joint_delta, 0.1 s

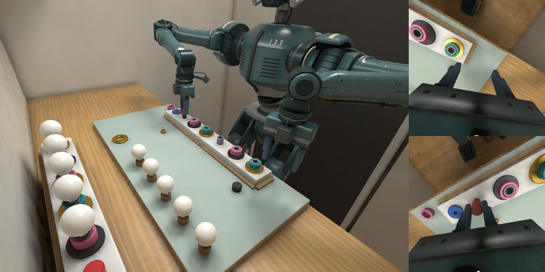R joints 99 50 -106 131 -92 79 -84, 330 -168 908, 0 0 -100, 26 96 0, 25. L joints 116 76 -116 131 -86 86 -112, 331 298 949, 0 0 -100, -26 97 0, 70. Torso joints 371. Base. Camera 775 523 1287, -54 -66 -52, -80 60 5

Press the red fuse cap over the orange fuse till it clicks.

R493499496499491496502476 B500500500
